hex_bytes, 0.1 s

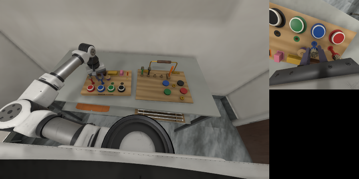R -250 502 436, 0 100 0, -87 0 -49, 25. Base. Head 4 56. Camera 598, 0 83 56, 100 0 0

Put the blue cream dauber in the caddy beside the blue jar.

8007FF8007F5803800AF1800800800800800
